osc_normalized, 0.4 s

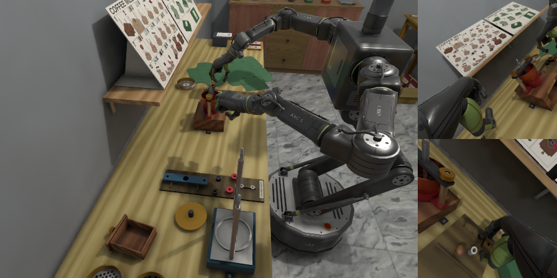R 564 -221 116, 0 1 -100, 99 15 0, 32, tips 15 24 124, 23 70 125, 6 72 125, -10 40 65, -21 39 59. L 510 212 218, 44 -24 -87, -76 41 -50, 12, tips 17 -27 106, 18 -66 108, 6 -44 74, -10 -40 66, -22 -39 60. Base. Camera 448 977 760, 11 -74 -66, -99 -14 0

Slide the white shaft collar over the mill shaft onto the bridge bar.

[-0.003, -0.045, -0.236, -0.014, -0.003, 0.014, 0.30, -0.003, -0.071, 0.014, 0.009, 0.034, 0.010, 0.000, 0.016, 0.010, 0.000, 0.000, 0.012, 0.002, -0.002, 0.008, 0.000, -0.002, 0.000, 0.000, 0.000, 0.000, 0.73, 0.000, 0.000, 0.000, 0.000, 0.000, 0.000, 0.000, 0.000, 0.000, 0.000, 0.000, 0.000, 0.000, 0.000, 0.000, 0.000, 0.000, 0.000]
